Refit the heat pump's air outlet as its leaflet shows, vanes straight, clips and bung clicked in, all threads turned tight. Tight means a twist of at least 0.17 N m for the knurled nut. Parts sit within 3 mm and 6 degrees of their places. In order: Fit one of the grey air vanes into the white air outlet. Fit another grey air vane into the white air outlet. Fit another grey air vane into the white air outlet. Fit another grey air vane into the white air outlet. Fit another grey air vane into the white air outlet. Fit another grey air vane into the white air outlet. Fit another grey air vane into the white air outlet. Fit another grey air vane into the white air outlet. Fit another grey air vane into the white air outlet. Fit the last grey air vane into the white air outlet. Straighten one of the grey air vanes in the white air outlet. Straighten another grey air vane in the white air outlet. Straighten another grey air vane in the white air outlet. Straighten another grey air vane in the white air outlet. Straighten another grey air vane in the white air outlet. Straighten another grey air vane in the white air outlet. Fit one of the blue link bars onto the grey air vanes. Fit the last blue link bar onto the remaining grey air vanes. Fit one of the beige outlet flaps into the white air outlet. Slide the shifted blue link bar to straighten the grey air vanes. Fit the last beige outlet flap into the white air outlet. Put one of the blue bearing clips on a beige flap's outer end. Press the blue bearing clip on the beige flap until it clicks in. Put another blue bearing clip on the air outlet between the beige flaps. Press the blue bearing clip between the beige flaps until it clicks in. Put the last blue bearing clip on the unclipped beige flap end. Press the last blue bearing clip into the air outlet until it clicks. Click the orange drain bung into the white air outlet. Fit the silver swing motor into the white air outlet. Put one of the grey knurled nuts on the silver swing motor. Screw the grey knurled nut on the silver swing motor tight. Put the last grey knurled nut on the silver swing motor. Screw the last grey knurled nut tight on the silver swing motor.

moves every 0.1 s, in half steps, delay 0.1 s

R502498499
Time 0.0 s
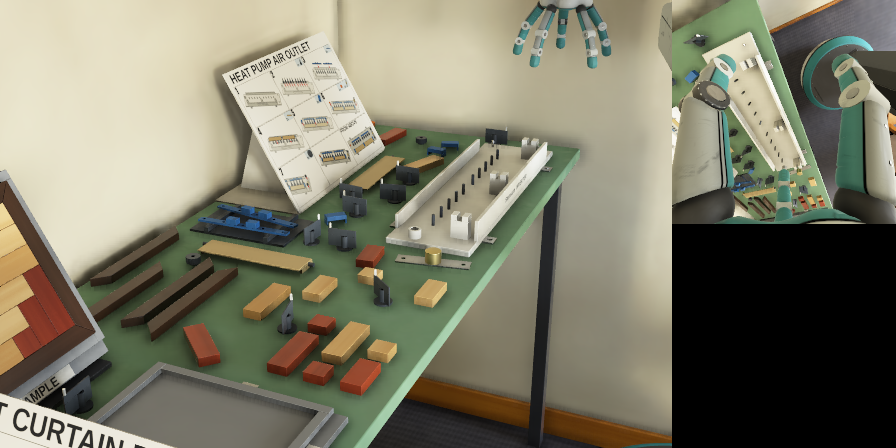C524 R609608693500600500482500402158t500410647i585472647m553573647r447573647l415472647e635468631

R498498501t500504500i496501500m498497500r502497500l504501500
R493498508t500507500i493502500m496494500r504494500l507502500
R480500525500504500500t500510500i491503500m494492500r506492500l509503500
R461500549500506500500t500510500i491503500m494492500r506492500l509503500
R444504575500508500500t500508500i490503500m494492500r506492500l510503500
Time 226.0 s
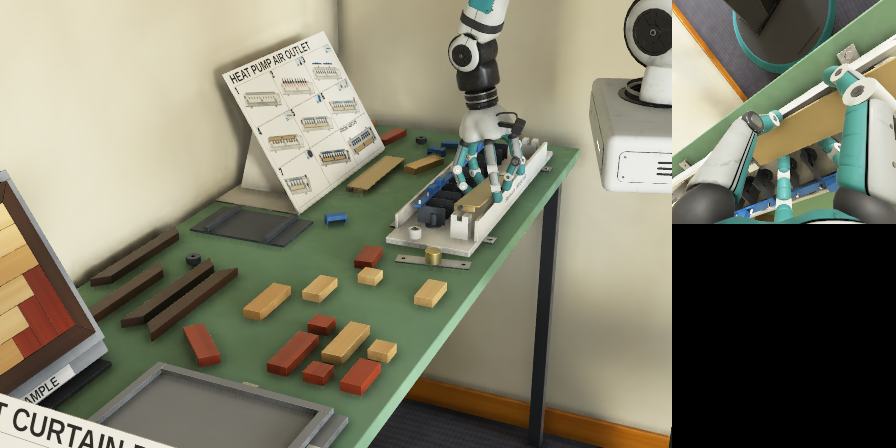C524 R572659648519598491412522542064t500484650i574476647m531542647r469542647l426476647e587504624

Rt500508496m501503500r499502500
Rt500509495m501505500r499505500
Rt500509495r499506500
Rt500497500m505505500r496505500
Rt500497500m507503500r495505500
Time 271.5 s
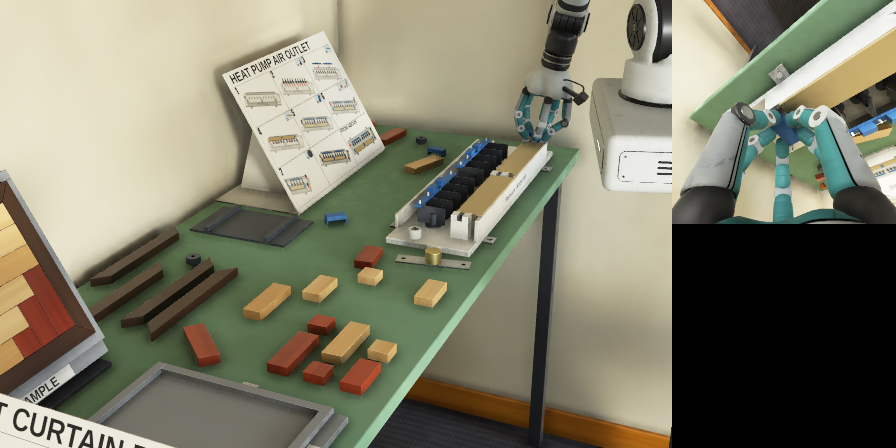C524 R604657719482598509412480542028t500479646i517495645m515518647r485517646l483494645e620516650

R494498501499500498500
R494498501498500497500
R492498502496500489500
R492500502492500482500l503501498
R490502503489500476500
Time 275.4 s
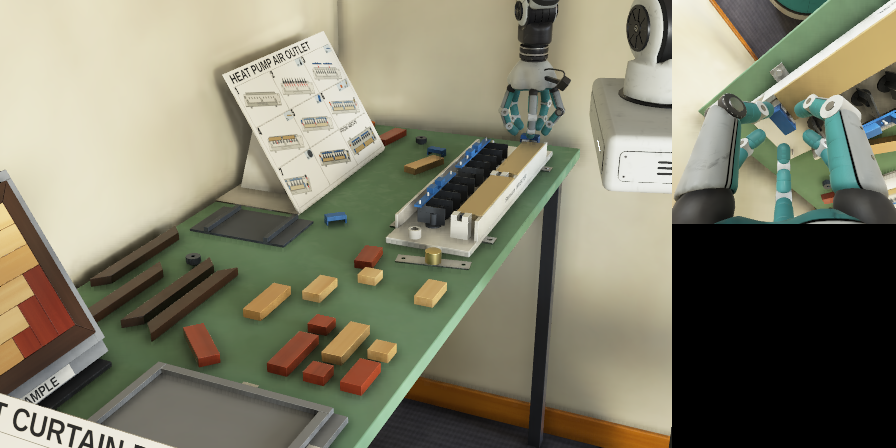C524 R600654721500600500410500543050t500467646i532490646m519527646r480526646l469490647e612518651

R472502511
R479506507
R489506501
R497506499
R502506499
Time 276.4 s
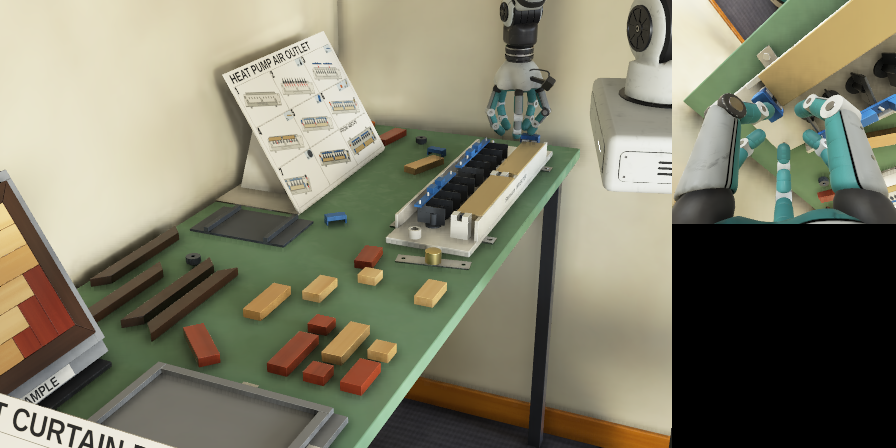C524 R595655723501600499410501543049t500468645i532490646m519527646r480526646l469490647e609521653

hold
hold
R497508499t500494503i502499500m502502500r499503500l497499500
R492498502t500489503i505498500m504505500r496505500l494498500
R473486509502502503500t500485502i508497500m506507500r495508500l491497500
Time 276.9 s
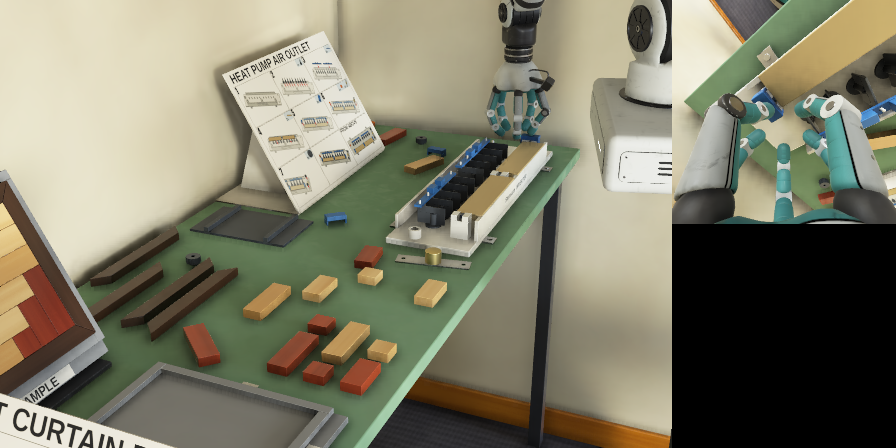C524 R594656723502600499410502543050t500468646i532490646m520527647r480527646l469490647e609522653

R447476516502506503500t500482500i510497500m506508500r494508500l490497500
R414480526501508502500t500493499
R386492534501510502500t500500499
R375504538501512502500t500504499
R379516538501512502500
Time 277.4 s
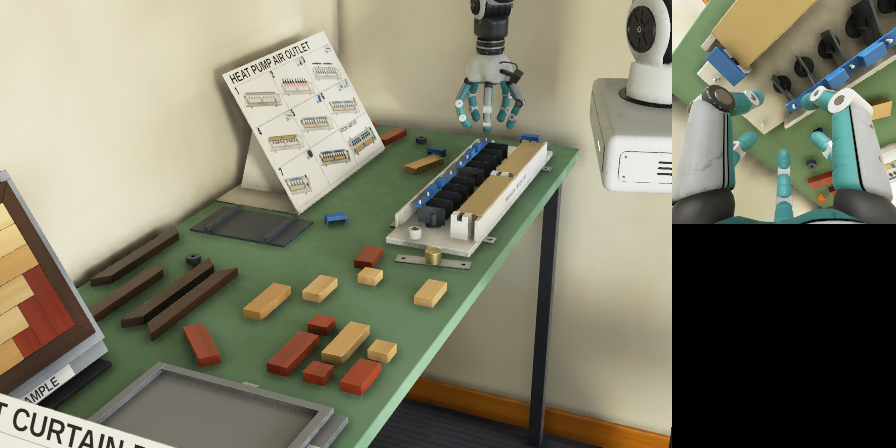C524 R573652731500600500413500549076t500452647i543486646m527536647r474536646l457486647e598529655

R407536530501510502500t500502500
R437550519501506502500
R468544509
R489528501503502501500
hold
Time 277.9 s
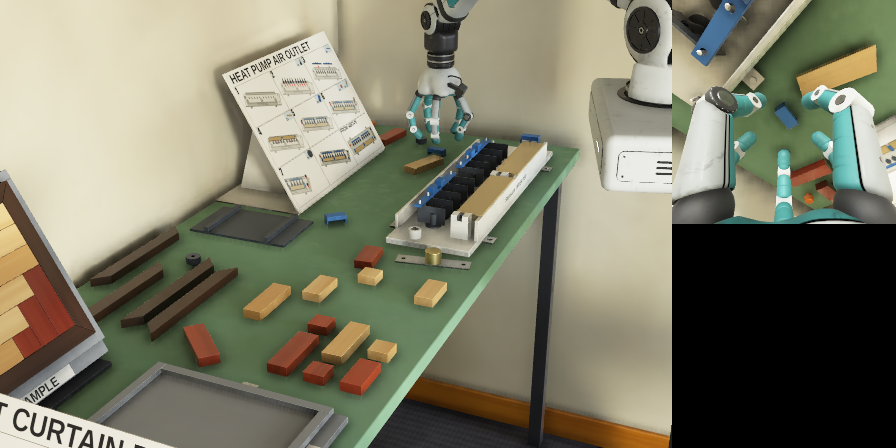C524 R554662737500600499416501555075t500455647i543486646m527537647r474536646l457486647e590544659

R503500496
hold
R502498499
hold
hold
R503502498t500504500i497501500m498497500r502498500l504501500
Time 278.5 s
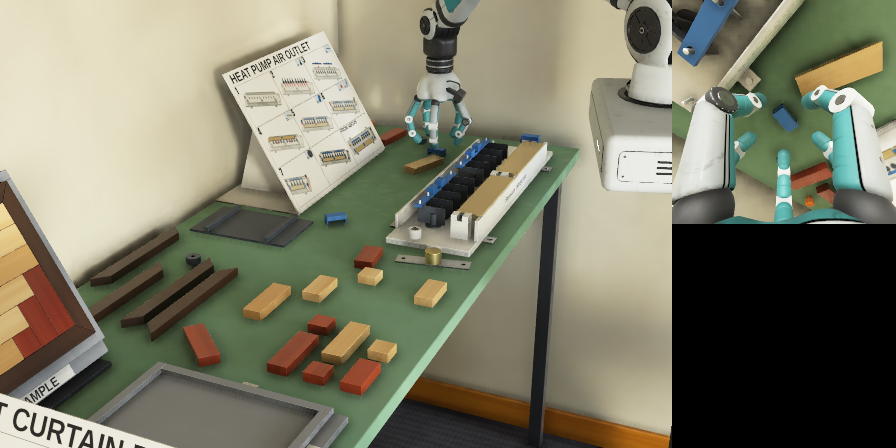C524 R554663737500600500417500555075t500455647i543486646m527537647r474536646l457486647e590545659

R503506496t500507500i494502500m496495500r504495500l507502500
R503512496t500510500i491503500m494492500r506492500l510503500
R501516497t500511500i489503500m493491500r506491500l511503500
R501520497t500511500i489503500m493490500r507490500l511504500
R501520497t500511500i489503500m493490500r507490500l511504500
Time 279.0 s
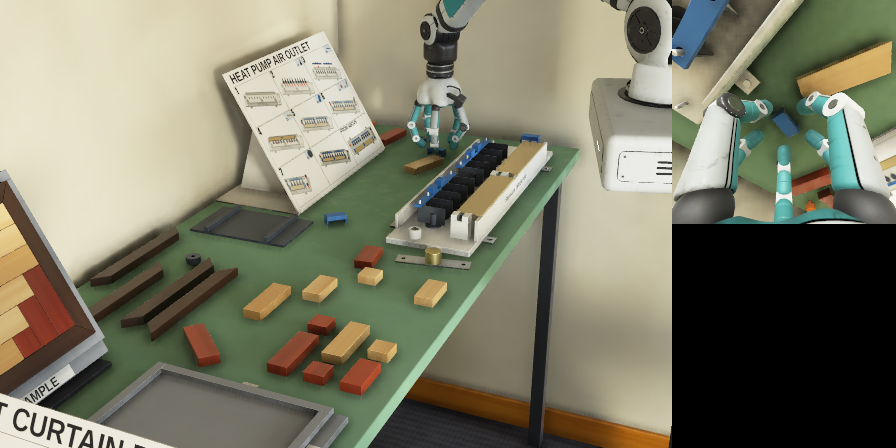C524 R554668737500600500417500555049t500468647i532490646m519527647r481527647l469490647e589547660

R502516499500502500500t500511500i489504500m493490500r507490500l511504500
R502510499t500511500i489504500m493490500r507491500l512504500
Rt500511500i489504500m500501500r500501500l512504500
Rt500500499i489503500m500503499l506502499
Ri495502499l506502499
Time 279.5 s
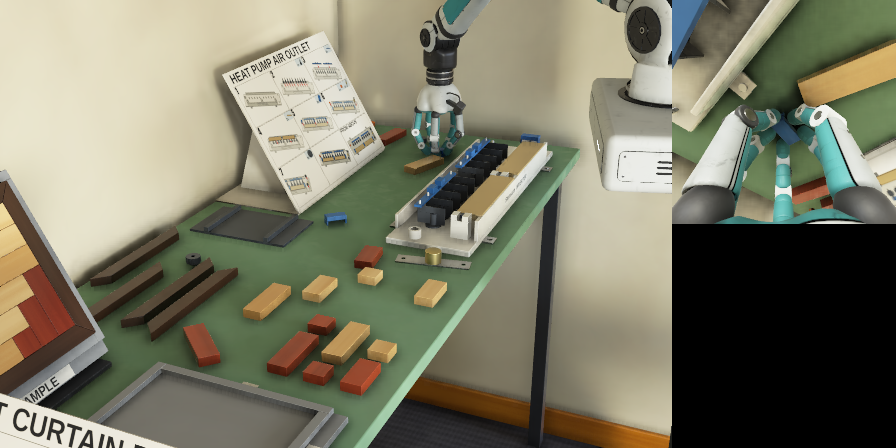C524 R554670737500600500417500556031t500481648i518494647m517520648r484520648l483495648e589549660

R501500497t500501498i499500499m496497498r503497498l503500498
Rt500509498i495501496m494493497r506493497l508502496
Rt500511497i492502495m492491496r507491496l510502495
hold
Ri491501496r507495497
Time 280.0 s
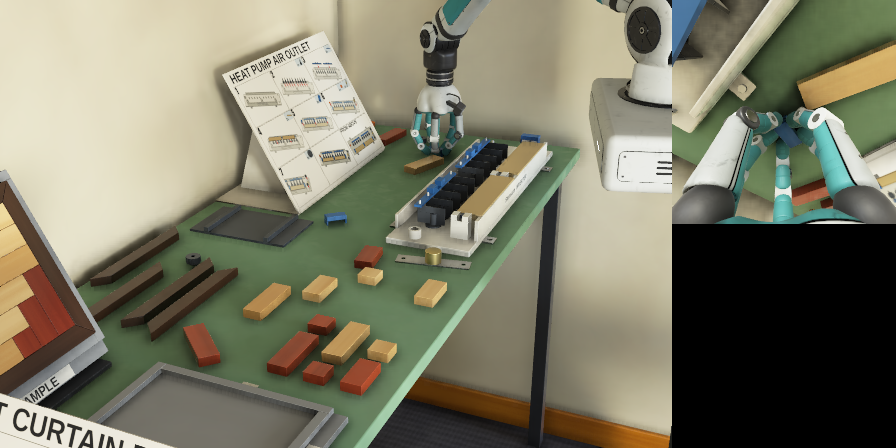C524 R554671737500600500417500556025t500484646i516497646m516517646r485517646l485497647e589549660

Rt500505498i491499496m492496497r507498498l509499496
Ri492498497m492497497r507499498l509498496
hold
hold
R501492497
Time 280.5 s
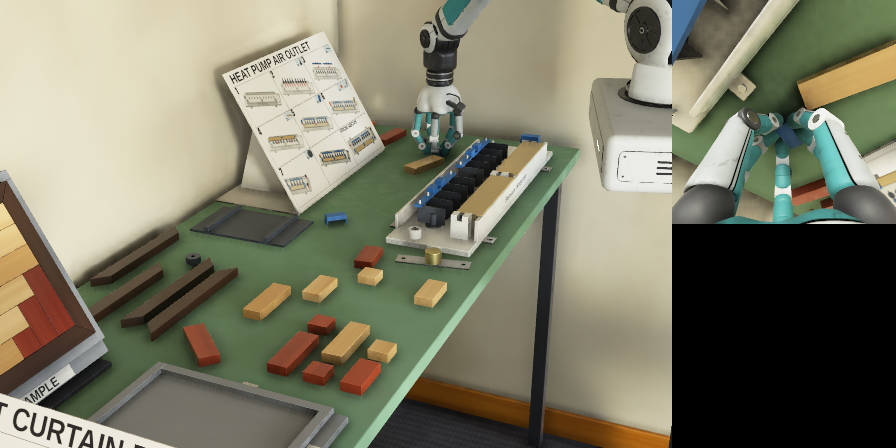C524 R554671737500600500417500556023t500485646i516497646m515516646r486516646l485498647e589549660

R503482494i491497496m492499497r506499498l510497495
R509458479500498500500
R516438459m491499497r507500498l510496495
R525426431500496500500
R534428405498494501500
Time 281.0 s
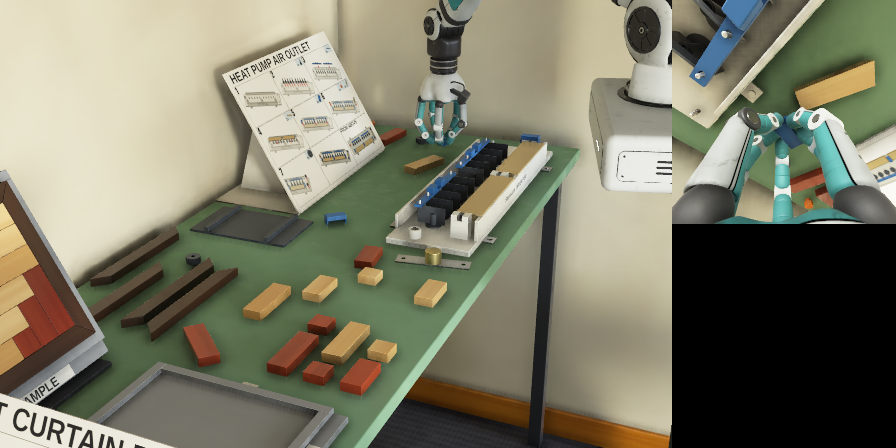C524 R556661731500600501417500555024t500485646i516497646m515516646r485516646l485497646e590540657

R541446390498492501500
R542466380499492498500
R543484377499494498500
R545494376497494499500
R545498376497492499500
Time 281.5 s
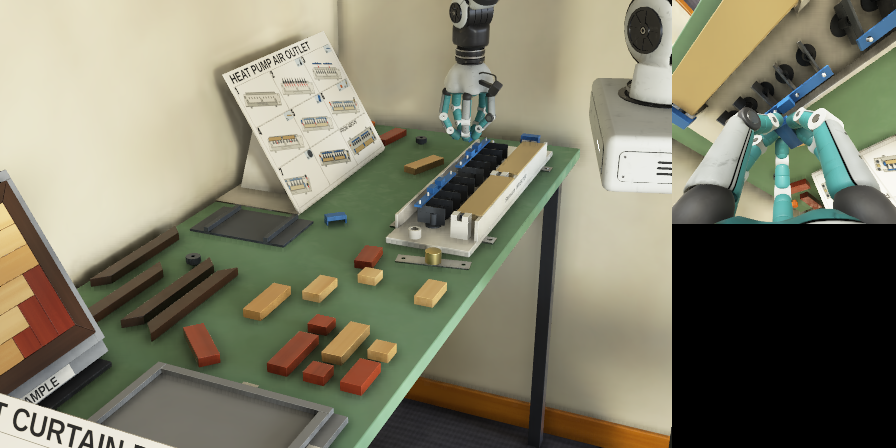C524 R568651697500600500413500549024t500485646i516497646m515516646r485516646l485497646e597510638

R544498379500492500500t500506497i491497497r509500498l510496496
R540498388500494500500
R536500404497494499500
R524504433497496499500
R513510463
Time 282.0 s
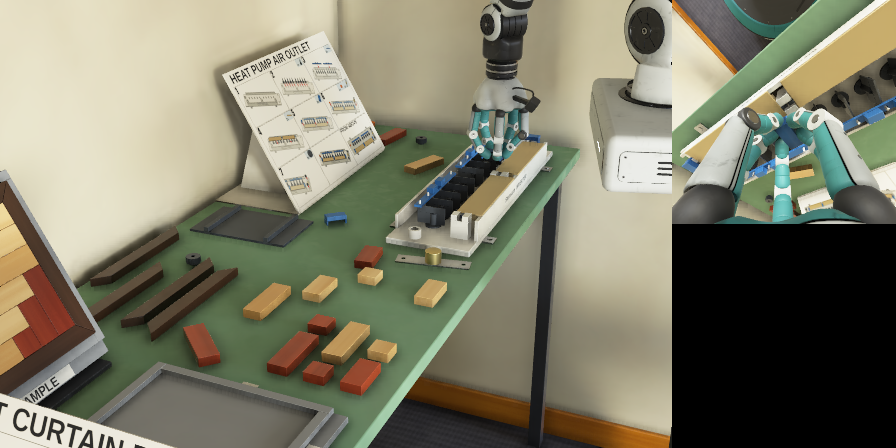C524 R578651670500600500410500544024t500485646i516497647m515516646r485516646l485497646e601500627

R506512485
R503512496
R502508499
hold
hold
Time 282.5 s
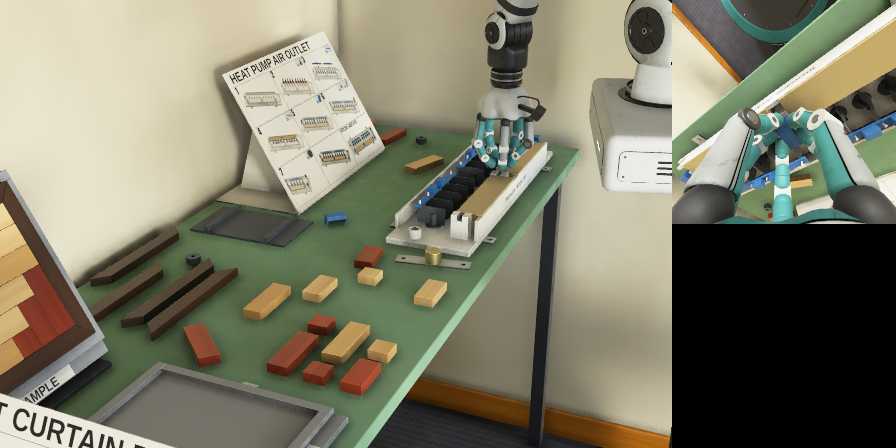C524 R578654669500600500410500544024t500485646i516497647m515516646r485516646l485497646e600501628

hold
hold
hold
R500500500
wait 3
R507504496505500509500
R512508493508502518500
R514506492508502518500
R510502497508500514500
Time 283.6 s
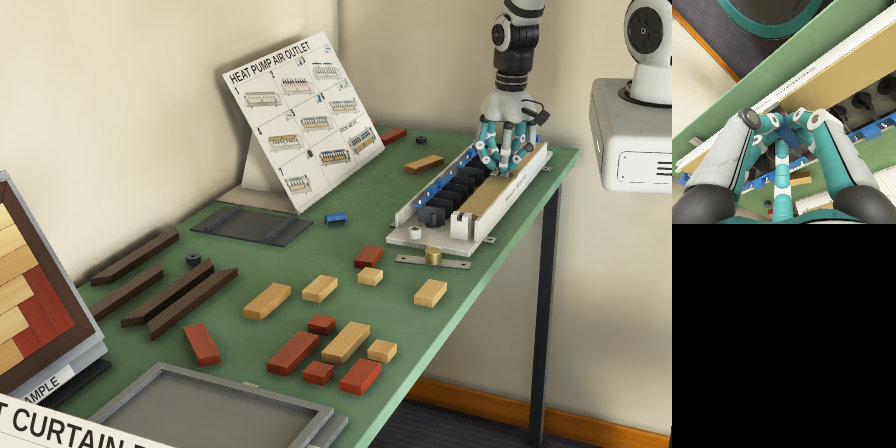C524 R579655668492600503411491545024t500485646i516497647m515516646r485516646l485497646e603500628

R505502497507500512500
R503502498507500512500
R505504497505500509500
R504506500503500505500
R502506499
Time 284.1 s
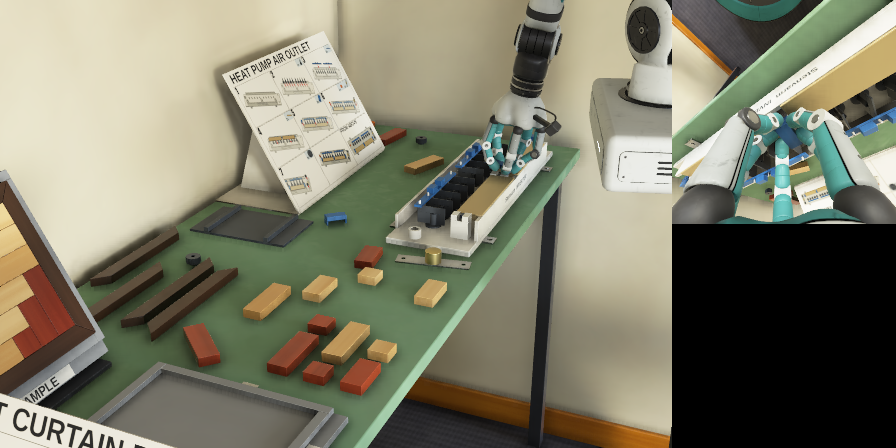C524 R580656668483598509412481544024t500485646i516497647m515516646r485516646l485497646e605500629

hold
R498500501
R497500502
R494500501
R493498504499500498500
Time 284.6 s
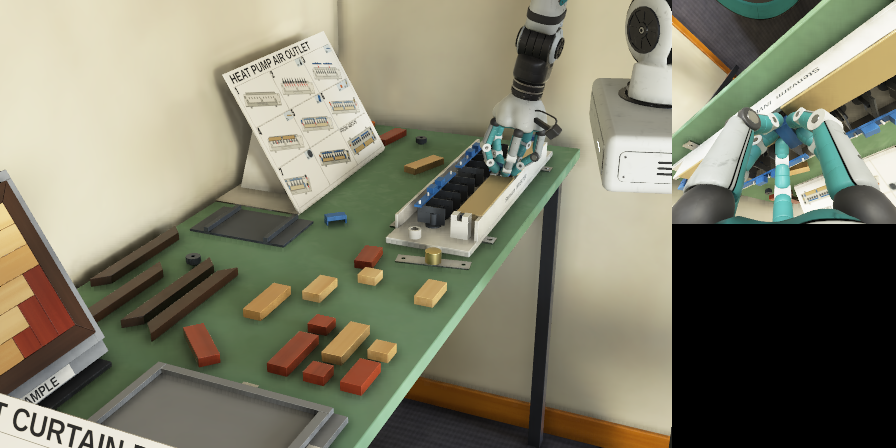C524 R580657668482598509412480544024t500485646i516496647m515516646r485516646l485496646e605500630

R492498502496500493500
R492498502494500490500
R492500502494500490500
R493500504495500487500
R493500504493500483500
